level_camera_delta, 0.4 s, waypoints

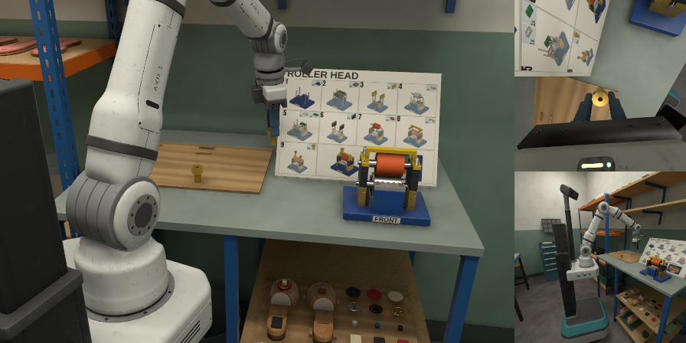R 42 391 1125, 7 99 9, 22 8 -97, 29. Base. Camera 547, 0 41 91, 100 -1 0

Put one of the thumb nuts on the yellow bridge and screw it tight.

R624452441508449475471 B500500500
